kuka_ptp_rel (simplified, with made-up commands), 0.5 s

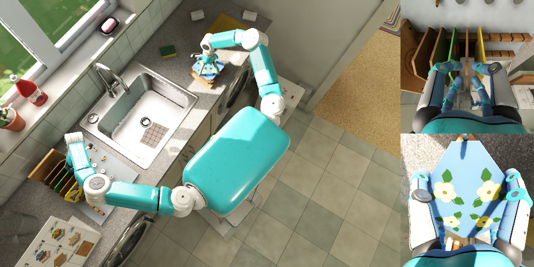R joints 92 58 -123 72 121 -54 105, 534 -399 66, 0 1 -100, 5 -100 -1, 126, tips 0 -80 119, 80 0 118, 0 80 118, -80 0 119. L joints 89 60 -103 63 -94 86 -103, 547 517 166, -9 49 -87, -58 -74 -36, 28, tips 0 21 124, 21 0 123, 0 -21 123, -21 0 123. Torso joints 560. Base. Camera -115 295 1438, 26 -24 -93, -72 -69 -3

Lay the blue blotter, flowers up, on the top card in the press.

R: PTP_REL {A1 -3.41, A2 -1.80, A3 0.71, A4 -2.22, A5 -0.50, A6 1.90, A7 -0.40}
R: SET_middle({middle_x 0.0, middle_y 0.9, middle_z 0.2})
L: PTP_REL {A1 -2.25, A2 -0.13, A3 -0.22, A4 -1.14, A5 -0.57, A6 -2.33, A7 -0.46}
L: GRIP(27.8)
